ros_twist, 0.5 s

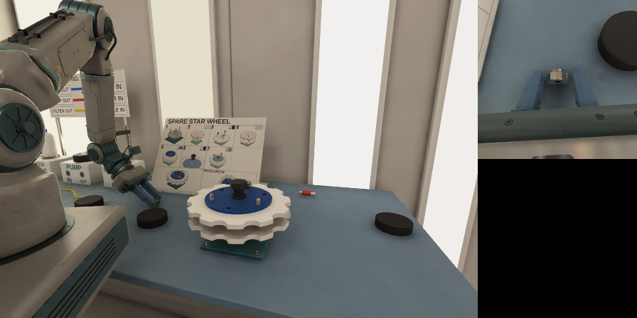R 447 -90 882, -17 -69 -70, -97 23 1, 35. Base. Camera -269 -328 1172, 97 -5 -23, -6 -100 -2

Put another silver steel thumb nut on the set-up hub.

twist: {linear: {x: 0.002, y: 0.009, z: -0.002}, angular: {x: 0.00, y: 0.00, z: 0.00}}
gripper: {position: 0.023}
cmd_vel: {linear: {x: 0.000, y: 0.000}, angular: {z: 0.000}}
